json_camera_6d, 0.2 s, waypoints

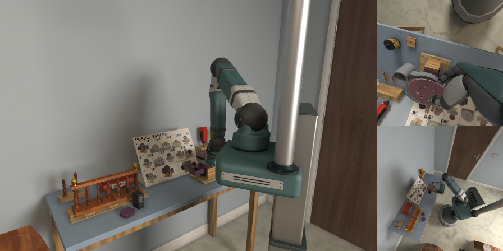R 114 174 1435, -16 -10 98, -10 99 8, 27, tips 15 24 124, 22 66 125, 4 66 125. Base. Camera 684, 0 -97 -23
{"arm": {"position": [0.114, 0.174, 1.435], "rotation": [0.981, 0.087, 0.172, -0.103, 0.991, 0.084], "gripper": 0.027, "thumb": [0.015, 0.024, 0.124], "index": [0.022, 0.066, 0.125], "middle": [0.004, 0.066, 0.125]}, "base": [0.000, 0.000, 0.000]}

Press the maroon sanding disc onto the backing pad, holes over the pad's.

{"arm": {"position": [0.114, 0.178, 1.417], "rotation": [0.982, 0.086, 0.170, -0.102, 0.991, 0.084], "gripper": 0.030, "thumb": [0.015, 0.025, 0.124], "index": [0.021, 0.069, 0.125], "middle": [0.004, 0.070, 0.124]}, "base": [0.000, 0.000, 0.001]}
